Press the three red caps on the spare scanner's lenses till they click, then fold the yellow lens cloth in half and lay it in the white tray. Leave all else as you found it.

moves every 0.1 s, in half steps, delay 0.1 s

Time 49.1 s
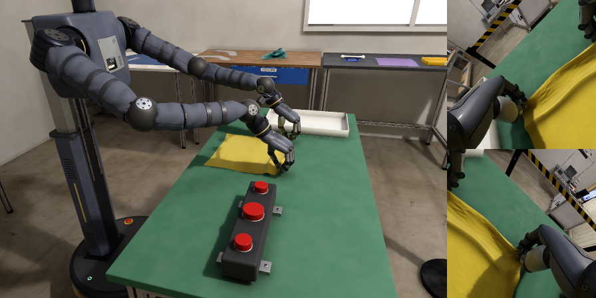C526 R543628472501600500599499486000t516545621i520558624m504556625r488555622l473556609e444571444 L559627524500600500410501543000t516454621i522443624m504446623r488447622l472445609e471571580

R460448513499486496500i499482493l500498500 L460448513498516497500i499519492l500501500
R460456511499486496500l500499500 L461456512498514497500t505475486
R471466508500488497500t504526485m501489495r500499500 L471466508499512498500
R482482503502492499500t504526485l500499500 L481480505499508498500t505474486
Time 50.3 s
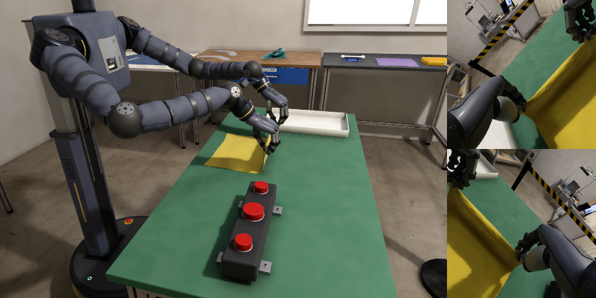C526 R531613476505600501600495496000t516545621i523557624m505555625r488552622l472553609e437569431 L547613528504600497415505553000t514455621i517443625m503448624r488450622l472448609e468576598

R427470526500516497500e478506479 L428468525498486497500e477514558
R420484527499514496500 L422486527498490497500
R418506525498510494500 L421508528498494494500
R422528523499504493500 L423528524498496494500
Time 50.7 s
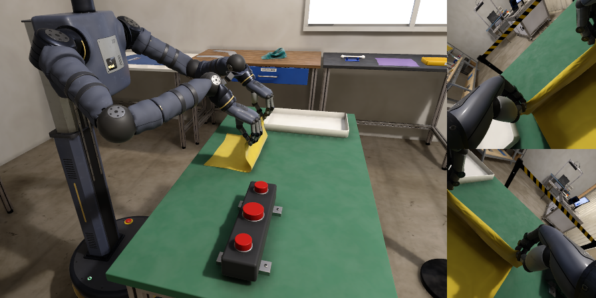C526 R517607481508600499599492486000t516545621i523557625m505555625r488552622l472553609e432571427 L533607533507600496411508544000t514454621i517443625m503448624r488450621l472448609e463579610

R426540522499500493500 L427540523498498494500
R430544521498500494500 L430542524495500494500
R438542521498500494500e467526493 L438542521495502494500
R447538516498500494500e471520495 L448538518498500494500
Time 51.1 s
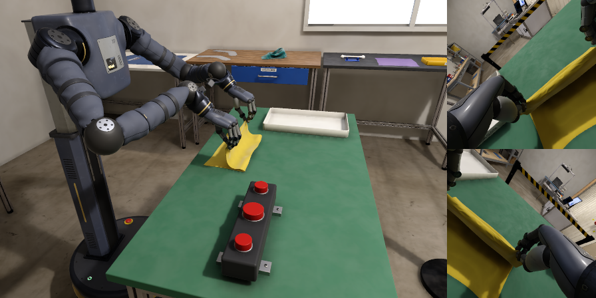C526 R501614485514599498598486484000t516545621i523557625m505555625r488552622l472553609e424578424 L517614538512599494411514543000t515455621i517443625m503448624r488450621l472448609e452586621

R457536513499500496500e474520495 L457536516499500496500
R460538511499500496500e473522498 L460536513498500497500
R462536509499500496500e474520500 L464536513498500497500
R465530510499500496500e477518500 L469532512499500496500
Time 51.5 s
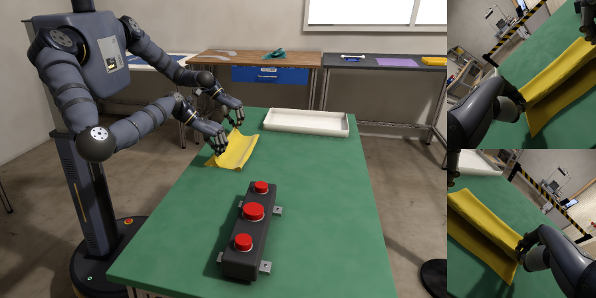C526 R491622489518598497597482484000t516545621i523557625m505555625r488552622l472553609e418582423 L507622542516598492411518542000t515455621i517443625m503448624r488450621l472448609e442590628

R476522508t503523488i497484494m499491496r500501500l500501500 L476522508t505476487i503519492m502506497r500499501l500499500
R490510503t501508496i498493497m499498498r500506500l500506500 L488510504t502491496i503509496m501499499r499493501l499494501
Rt500491502i498503500m499506500r500508499l500508500 Lt500509502i502497500m501491501r500492500l500488500
R502500499t500484503i500507500m500509500r500508499l500510500 Lt498516503i499492500m500488501r500488500
